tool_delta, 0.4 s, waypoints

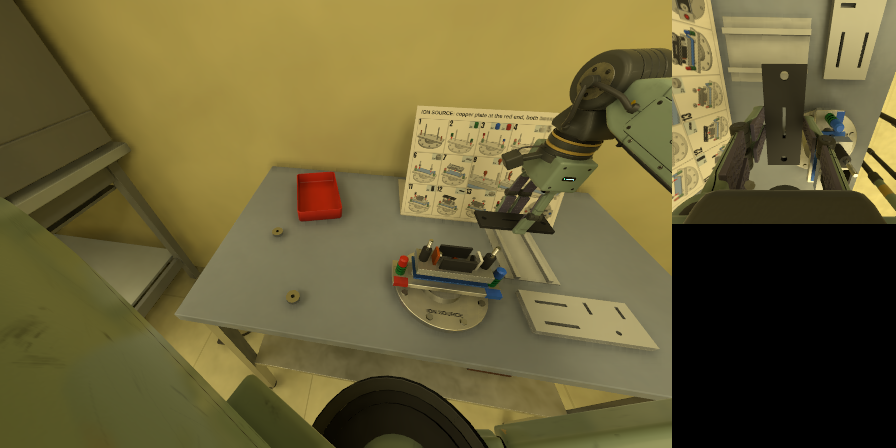R 372 327 349, 1 100 1, -14 1 -99, 47. Base. Head 33 45. Camera 1330, 0 71 71, 100 0 0

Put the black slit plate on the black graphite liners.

R400576449499499501490 B500500500 E499500
